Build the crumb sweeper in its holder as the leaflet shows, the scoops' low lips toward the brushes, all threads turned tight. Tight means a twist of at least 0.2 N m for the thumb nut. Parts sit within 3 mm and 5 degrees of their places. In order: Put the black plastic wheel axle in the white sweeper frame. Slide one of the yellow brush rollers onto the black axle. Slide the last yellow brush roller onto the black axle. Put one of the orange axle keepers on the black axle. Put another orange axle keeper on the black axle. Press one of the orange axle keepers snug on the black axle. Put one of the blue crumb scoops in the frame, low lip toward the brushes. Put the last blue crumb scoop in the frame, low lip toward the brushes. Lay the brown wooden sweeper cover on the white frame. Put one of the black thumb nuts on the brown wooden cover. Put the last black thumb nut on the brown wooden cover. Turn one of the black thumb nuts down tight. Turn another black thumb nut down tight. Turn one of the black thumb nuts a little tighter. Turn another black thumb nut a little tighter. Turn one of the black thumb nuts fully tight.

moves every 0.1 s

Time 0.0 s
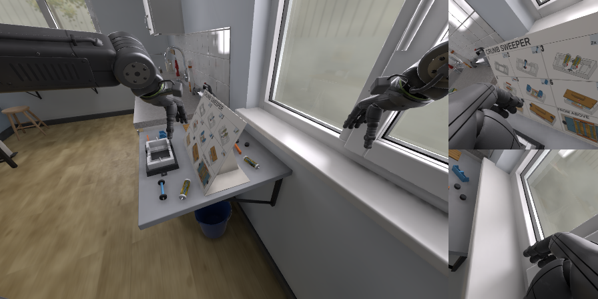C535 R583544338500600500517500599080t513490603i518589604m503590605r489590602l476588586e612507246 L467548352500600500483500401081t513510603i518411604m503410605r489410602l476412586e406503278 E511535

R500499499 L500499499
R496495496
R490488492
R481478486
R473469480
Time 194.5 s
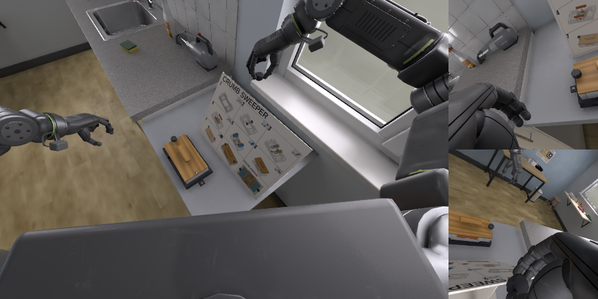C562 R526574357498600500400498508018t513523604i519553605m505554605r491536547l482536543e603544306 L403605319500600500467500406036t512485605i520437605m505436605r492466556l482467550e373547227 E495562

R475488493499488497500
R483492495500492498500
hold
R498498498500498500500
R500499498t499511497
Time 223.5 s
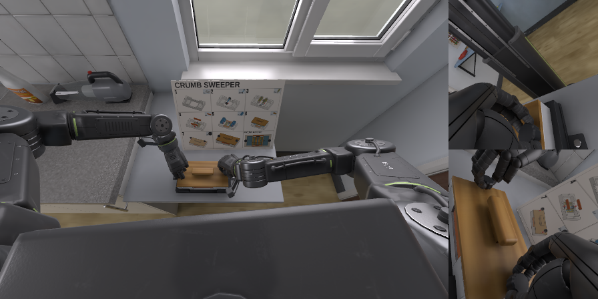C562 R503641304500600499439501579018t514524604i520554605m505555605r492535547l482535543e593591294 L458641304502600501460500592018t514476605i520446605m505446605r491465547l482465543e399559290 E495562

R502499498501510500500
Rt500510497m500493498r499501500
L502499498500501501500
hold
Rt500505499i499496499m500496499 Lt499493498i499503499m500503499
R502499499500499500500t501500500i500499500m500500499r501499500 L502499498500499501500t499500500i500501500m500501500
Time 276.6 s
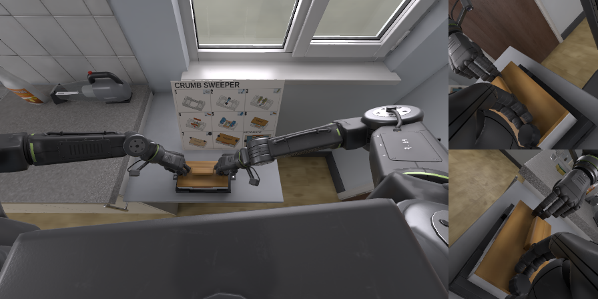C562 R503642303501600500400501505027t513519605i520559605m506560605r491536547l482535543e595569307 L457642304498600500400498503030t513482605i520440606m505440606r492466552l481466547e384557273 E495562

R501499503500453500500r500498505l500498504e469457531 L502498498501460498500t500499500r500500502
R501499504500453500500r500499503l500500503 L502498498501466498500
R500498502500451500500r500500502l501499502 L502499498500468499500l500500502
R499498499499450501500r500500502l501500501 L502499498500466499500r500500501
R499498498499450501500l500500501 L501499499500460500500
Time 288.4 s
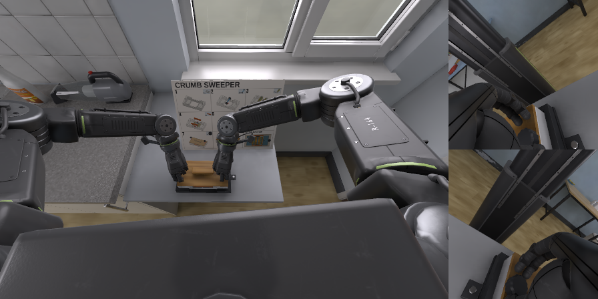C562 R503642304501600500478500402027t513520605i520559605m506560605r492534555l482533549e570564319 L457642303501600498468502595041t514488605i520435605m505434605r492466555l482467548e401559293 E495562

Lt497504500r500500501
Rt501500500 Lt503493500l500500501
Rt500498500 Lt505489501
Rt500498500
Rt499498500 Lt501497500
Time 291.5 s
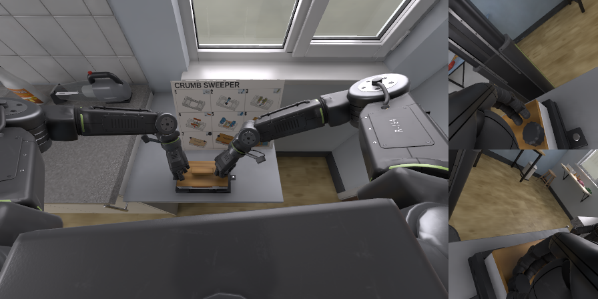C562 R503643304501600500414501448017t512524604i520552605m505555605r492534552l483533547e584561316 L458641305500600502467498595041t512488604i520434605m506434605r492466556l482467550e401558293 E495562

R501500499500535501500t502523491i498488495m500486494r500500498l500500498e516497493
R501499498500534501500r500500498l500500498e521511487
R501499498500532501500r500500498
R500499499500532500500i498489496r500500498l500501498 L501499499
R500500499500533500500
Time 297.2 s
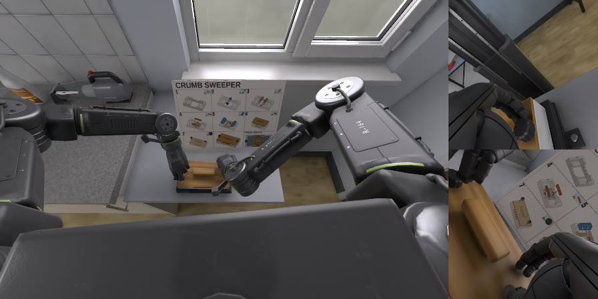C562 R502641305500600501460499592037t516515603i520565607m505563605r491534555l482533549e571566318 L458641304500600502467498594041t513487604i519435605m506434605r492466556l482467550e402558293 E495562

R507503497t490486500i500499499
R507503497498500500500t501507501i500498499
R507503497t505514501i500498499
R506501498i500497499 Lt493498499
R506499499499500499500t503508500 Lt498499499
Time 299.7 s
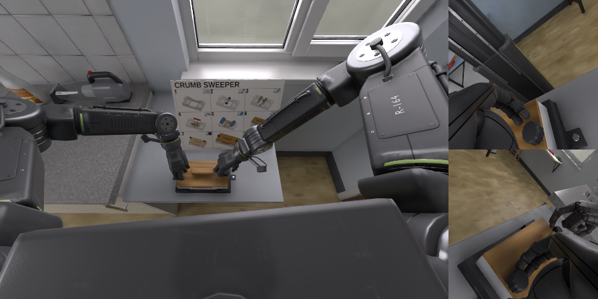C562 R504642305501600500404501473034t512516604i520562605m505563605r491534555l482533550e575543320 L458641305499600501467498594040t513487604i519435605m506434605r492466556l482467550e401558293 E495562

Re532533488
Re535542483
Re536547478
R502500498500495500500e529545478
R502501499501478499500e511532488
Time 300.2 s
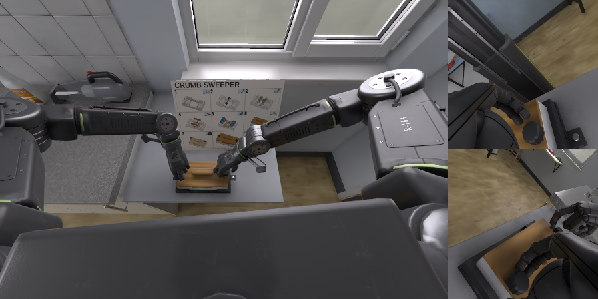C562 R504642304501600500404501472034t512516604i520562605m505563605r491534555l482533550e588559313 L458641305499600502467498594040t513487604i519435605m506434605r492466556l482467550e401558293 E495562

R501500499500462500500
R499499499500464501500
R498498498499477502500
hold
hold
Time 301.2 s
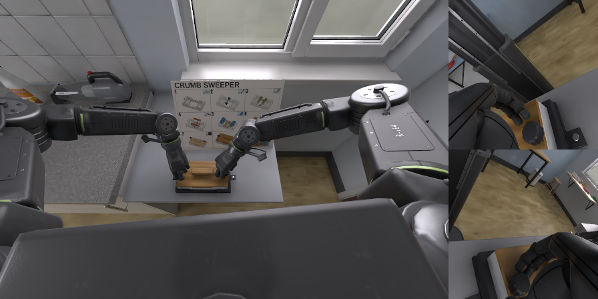C562 R504642304500600500421500438028t513519605i520560605m505559605r491534555l482533550e586565313 L458641305499600501467498594040t513487604i519435605m506434605r492466556l482467550e401558293 E495562

Rt500504500i500496500m500495500
Rt500504500i500496500m500495500
R500500499500501500500t500504500i500496500m500495500
R500501499500503500500t500499500i500496500m500500499
R500502499500505500500i500495500m500500499
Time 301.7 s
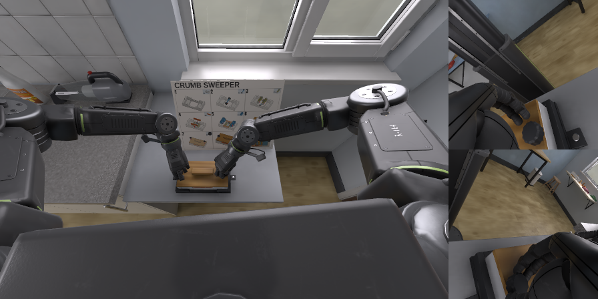C562 R503642304500600500421500439021t513522605i520555605m505555606r491534555l482533550e585565314 L458641305499600501467498594040t513487604i519435605m506434605r492466556l482467550e401558293 E495562

R500501499500509500500t501511497i499497499m500494498r500500499
R501501499500513500500t502521494i499493498m500490497r500500497l500500498
R501500499500515500500t502522493l501500498
R501500499500516500500t502520494i499493498m499490497
R500500499500516500500t502518494m499489496r500500498l501501498
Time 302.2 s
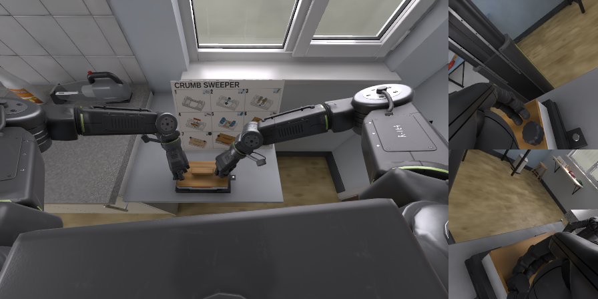C562 R503643304500600500411500454017t512524604i520553605m506555606r491534553l483533548e588564313 L458641305499600501467498594040t513487604i519435605m506434605r492466556l482467550e401558293 E495562

R500500499500517500500t503518494r500500498
R500500500500517500500t505521493i498492497m500487494r500500498l500500498
R500500500500517500500t507523492i498491497m499486494r500500498l500500498
R500500499500517500500t508526490i498491497m499484493r500500498
R500500499501517500500i498491497r500501498l500500498
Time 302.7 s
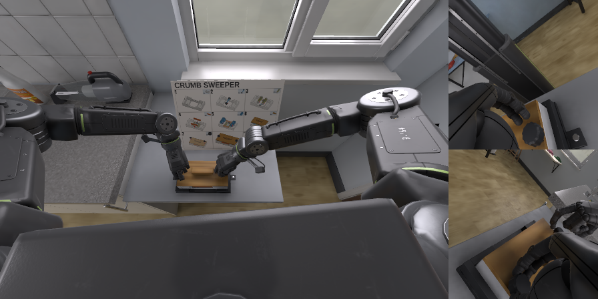C562 R503643304500600500403500475016t508524604i520551605m505555605r492534550l482533545e591565311 L458641305499600501467498594040t513487604i519435605m506434605r492466556l482467550e401558293 E495562

R500500500501518500500t510526490r500501498l500501498
R500500500501518500500t511526490
R501500501500518500500
R501499501500517500500t513526489m498483492r500501499l500501499
R501500501500517500500
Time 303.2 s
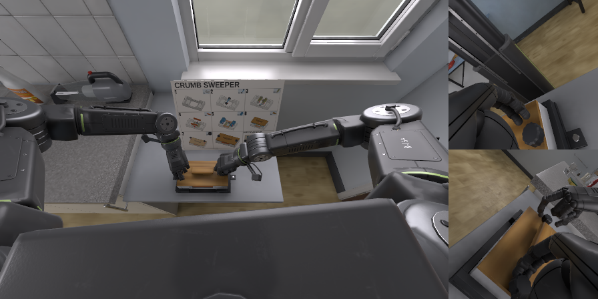C562 R503643304500600500400500499016t507525604i520551604m506556606r492535548l482534543e595572306 L458641305499600502467498594040t513487604i519435605m506434605r492466556l482467550e401558293 E495562

R501500501500518500500
R500499500500518500500t514525490r500501499
R500499500501518500500
R500499500501518500500
R500500500501518500500
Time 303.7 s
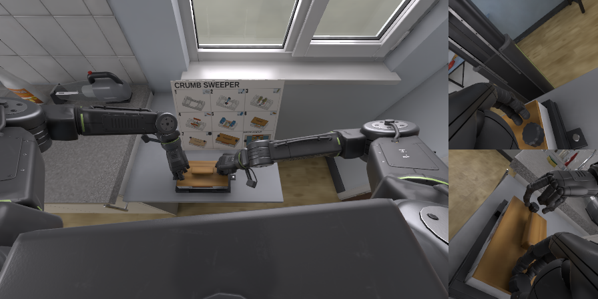C562 R503643304500600500403500523015t508525604i521552605m503555605r492536547l482535543e598579301 L458641305499600501467498594040t513487604i519435605m506434605r492466556l482467550e401558293 E495562

R500500500500518500500t515525489i497490496e500513492
R500500500500517500500
R500500500500512500500
hold
R501499501t516526489
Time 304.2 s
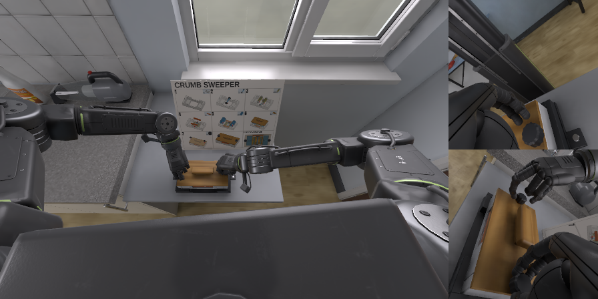C562 R503642304500600500409500541015t508525604i521551604m503555605r492536547l482535543e598583298 L458641305499600501467498594040t513487604i519435605m506434605r492466556l482467550e401558293 E495562

hold
hold
hold
R500500499500500500500
hold
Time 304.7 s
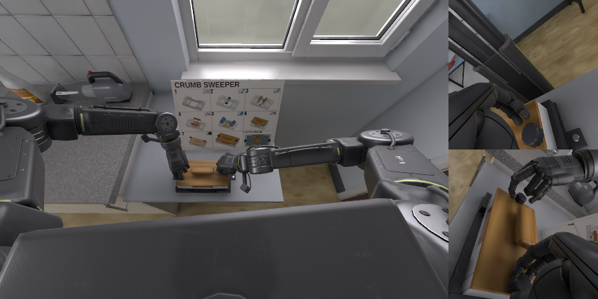C562 R503642304500600500409500541015t509525604i521551604m503555605r492536547l482535543e598583298 L458641305499600502467498594040t513487604i519435605m506434605r492466556l482467550e401558293 E495562

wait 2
Rt513524491m501485493
R501499500t507511497i498496498m501493497
R501499500500502499500t500499500i500501500m500500501
Rm500501500
R501500500t501498500i500502500m499501500
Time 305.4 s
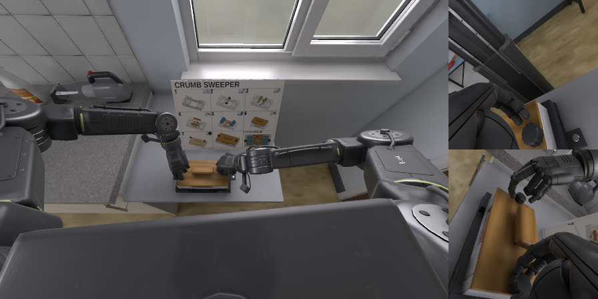C562 R503642304500600500409500542019t508523604i521552604m503557606r492536547l482535543e598583298 L458641305499600502467498594040t513487604i519435605m506434605r492466556l482467550e401558293 E495562

Rt501498500i500502500m499501499
Rt501496500i500504500m499503499
Rt502491500i500510500m501509500r500499504l500499503
Rt503491500i500513500m502508500r500499503
Ri499509500r500498506l501498505
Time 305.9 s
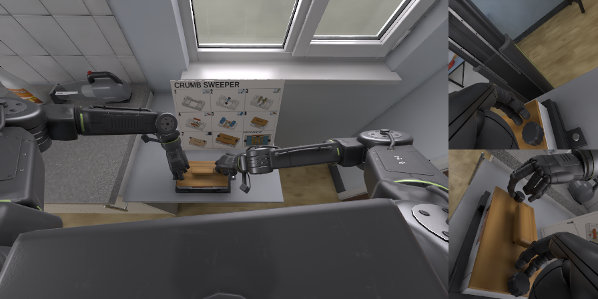C562 R503642304501600500409501542038t511514604i521565605m504565605r492535550l482534545e598583297 L458641305499600501467498594040t513487604i519435605m506434605r492466556l482467550e401558293 E495562

Ri499503501m502502500r500500503l500499502
Rt501499501r500501503
Rr500500502l500500501
hold
Rt501501500
R500497499r500500501l500500501 L501497499
R500495499r500500501l500500501 L501495499
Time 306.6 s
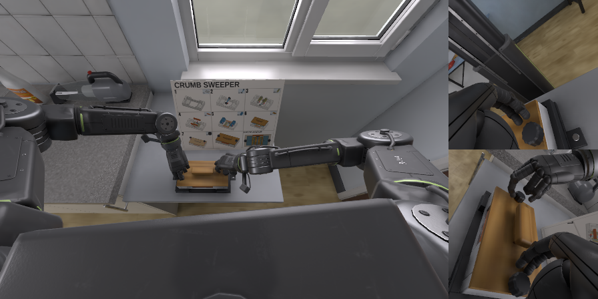C562 R503642304501600500409501542040t512513605i521566606m505566605r492534554l482533548e598583297 L458640305499600501467498594040t513487604i519435605m506434605r492466556l482467550e401558293 E495562

R500492499l500500501 L500492499
R500490499r500499501l501500501 L500489499
R505483501500498500500l501500501 L496483494500498500500
R513475505500494500500 L491475488500494500500
R525467509500489500500l500500501 L482467479499489500500
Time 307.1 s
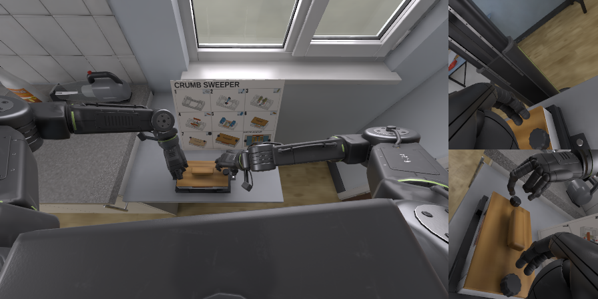C562 R504637305501600500408501540040t513513605i520566606m505566605r492534556l482533549e600579298 L457635303499600502465498594040t513487604i519435605m506434605r492466556l482467550e398555291 E495562

R536462513500484500500 L474462470499484499500
R544461517500480500500 L468461463499480499500e454478446
R548462519500478500500 L465463459499478499500
R547469519500479500500 L467471460499479500500
R542479517500481501500 L470481464498481500500
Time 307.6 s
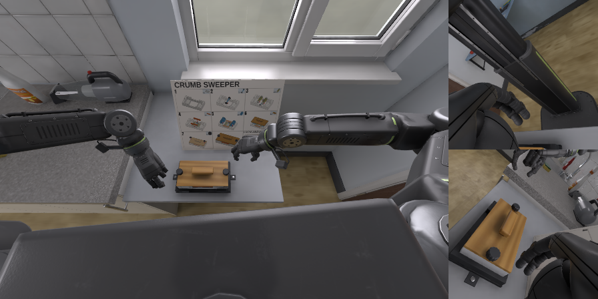C562 R521622312501600500401501515040t513513605i520566606m505566605r492534556l482533550e614559293 L445620290500600501442499581040t513487604i520435605m506434605r492466556l482467550e381547268 E495562

R533492513500485501500 L477494472498485500500
R523504510500490501500 L484505481499489500500
R513508506500494500500 L492508490499494500500
R506507503 L496506495
hold
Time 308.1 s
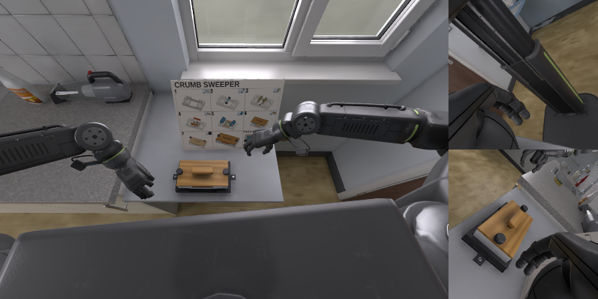C562 R530622316500600500400500500040t513513605i520566606m505566605r492534556l482533550e618555289 L438620282500600500430500572040t513487604i520435605m506434605r492466556l482467550e375548254 E495562

hold
hold
hold
hold
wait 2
R499499499
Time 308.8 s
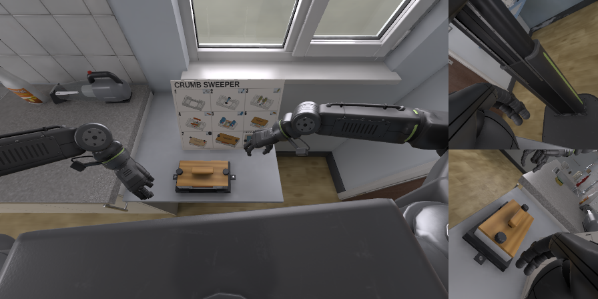C562 R531622316500600500400500500040t513513605i520566606m505566605r492534556l482533550e618555289 L438620282500600500430500572040t513487604i520435605m506434605r492466556l482467550e375548254 E495562

hold
hold
hold
hold
hold
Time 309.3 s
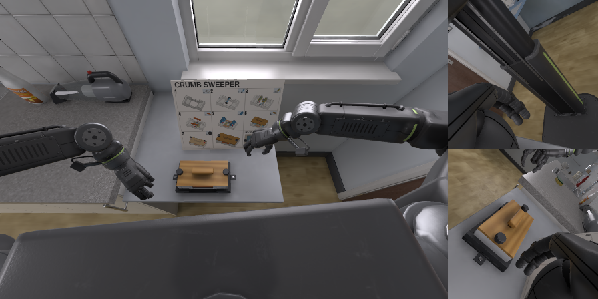C562 R530622316500600501400500500040t513513605i520566606m505566605r492534556l482533550e617555289 L438620282500600500430500572040t513487604i520435605m506434605r492466556l482467550e375548254 E495562

hold
hold
hold
hold
hold
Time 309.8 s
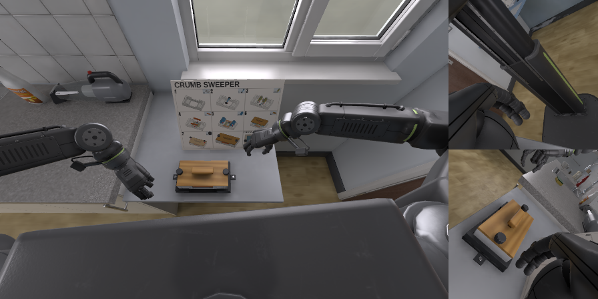C562 R530622316500600501400500500040t513513605i520566606m505566605r492534556l482533550e617555289 L438620282500600500430500572040t513487604i520435605m506434605r492466556l482467550e375548254 E495562

done
